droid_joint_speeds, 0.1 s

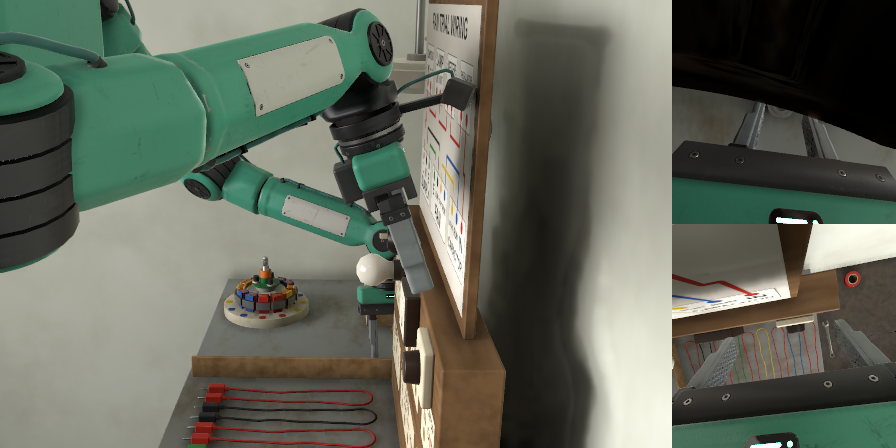R joints 70 54 -73 118 -118 86 -118, 573 -247 409, 35 0 -94, 0 -100 0, 110. L joints 26 29 -39 68 52 -71 -68, 590 271 38, 3 -23 -97, -99 -10 0, 43. Torso joints 895. Base. Camera 502 -928 653, -1 96 -30, 100 1 1

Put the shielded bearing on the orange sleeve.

[0.00, 0.00, 0.00, 0.00, 0.00, 0.00, 0.00, 0.00, 0.03, -0.06, -0.02, -0.09, -0.02, 0.03, -0.02, 0.61, 0.000, 0.000, 0.000, 0.00]
